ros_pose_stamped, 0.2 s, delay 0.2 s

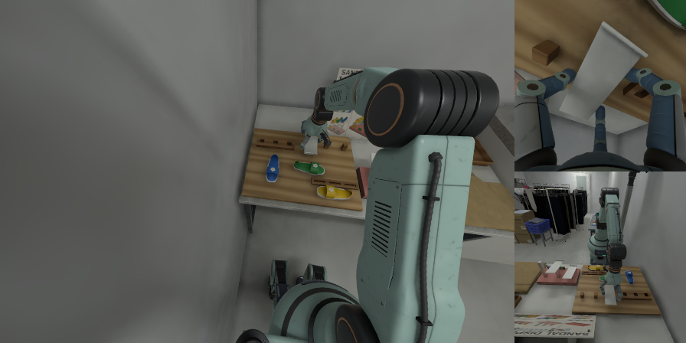R 604 53 868, 21 0 -98, 0 100 0, 80, tips 0 -48 147, 42 25 147, -40 23 147. Base. Camera 42 219 1465, 52 7 -85, 13 -99 0
pose: {position: {x: 0.6037, y: 0.0530, z: 0.8683}, orientation: {x: 0.002, y: 0.995, z: 0.002, w: 0.104}}
gripper: {position: 0.0799}
thumb: {thumb_x: 0.0000, thumb_y: -0.0483, thumb_z: 0.1468}
index: {index_x: 0.0423, index_y: 0.0246, index_z: 0.1467}
middle: {middle_x: -0.0403, middle_y: 0.0234, middle_z: 0.1469}
base: {forward: 0.0000, left: 0.0000, turn_left: 0.000}

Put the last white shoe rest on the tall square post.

pose: {position: {x: 0.6038, y: 0.0529, z: 0.8703}, orientation: {x: 0.003, y: 0.995, z: 0.002, w: 0.105}}
gripper: {position: 0.0607}
thumb: {thumb_x: 0.0000, thumb_y: -0.0431, thumb_z: 0.1464}
index: {index_x: 0.0359, index_y: 0.0206, index_z: 0.1461}
middle: {middle_x: -0.0345, middle_y: 0.0199, middle_z: 0.1459}
base: {forward: -0.0003, left: -0.0001, turn_left: 0.000}
